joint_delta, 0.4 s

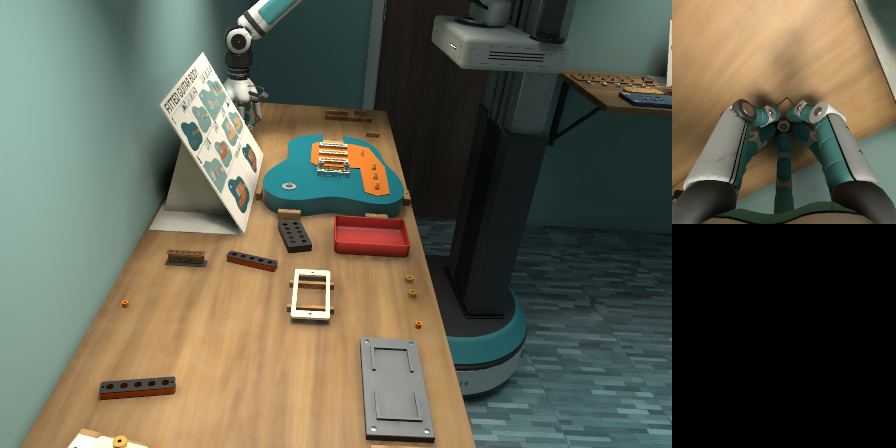R joints -6 72 61 1 48 15, 731 74 25, 0 1 -100, 99 -16 0, 24, tips 0 -20 146, 18 -6 146, 12 16 146, -12 16 146, -19 -6 146. Torso joints 830. Base. Camera 636 1629 600, -11 -87 -49, -99 9 7

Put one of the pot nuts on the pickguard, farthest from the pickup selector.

R500500500500500500491t500504500i496501500m497497500r503496500l505502500 B500500500
